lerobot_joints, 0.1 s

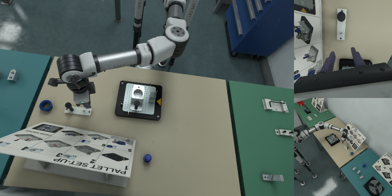R joints -6 96 88 70 85 94 9, 784 -308 127, 0 1 -100, -96 -28 0, 47. Torso joints 624. Base. Camera 1048 -114 777, -42 7 -90, -8 99 11
{"j1.pos": -5.7, "j2.pos": 96.2, "j3.pos": 88.3, "j4.pos": 70.0, "j5.pos": 84.7, "j6.pos": 94.1, "j7.pos": 8.9, "grip.pos": 43, "t1.pos": 623.8, "forward.pos": 0.0, "left.pos": 0.0, "turn_left.pos": 0.0}

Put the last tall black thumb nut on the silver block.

{"j1.pos": -2.1, "j2.pos": 95.8, "j3.pos": 89.2, "j4.pos": 66.0, "j5.pos": 84.9, "j6.pos": 93.4, "j7.pos": -0.4, "grip.pos": 43, "t1.pos": 623.8, "forward.pos": -0.1, "left.pos": 0.0, "turn_left.pos": 0.0}
